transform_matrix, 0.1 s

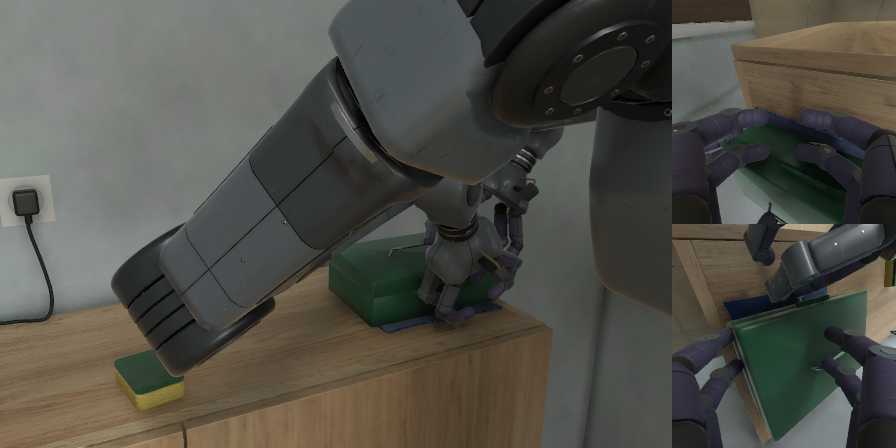R 636 -186 85, 1 56 -83, 16 82 55, 110, tips 22 -70 176, 22 59 177, -22 59 177, -22 -65 177. L 552 -147 39, 29 -46 -84, 6 89 -46, 34, tips 22 27 156, 22 -26 156, -22 -26 156, -22 23 156. Camera -179 469 450, 86 -43 -29, -45 -90 0
right matrix: -0.987 0.162 0.012 0.636 0.141 0.819 0.556 -0.186 0.080 0.550 -0.831 0.085; gripper: 0.110; thumb: 0.022 -0.070 0.176; index: 0.022 0.059 0.177; middle: -0.022 0.059 0.177; ring: -0.022 -0.065 0.177
left matrix: -0.954 0.060 0.294 0.552 -0.084 0.886 -0.455 -0.147 -0.288 -0.459 -0.840 0.039; gripper: 0.034; thumb: 0.022 0.027 0.156; index: 0.022 -0.026 0.156; middle: -0.022 -0.026 0.156; ring: -0.022 0.023 0.156

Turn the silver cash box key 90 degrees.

right matrix: -0.985 0.170 0.009 0.636 0.145 0.813 0.565 -0.183 0.088 0.558 -0.825 0.085; gripper: 0.107; thumb: 0.022 -0.066 0.177; index: 0.022 0.062 0.177; middle: -0.022 0.062 0.177; ring: -0.022 -0.064 0.176
left matrix: -0.958 0.054 0.283 0.553 -0.041 0.947 -0.319 -0.143 -0.285 -0.317 -0.905 0.020; ring: -0.022 0.043 0.165
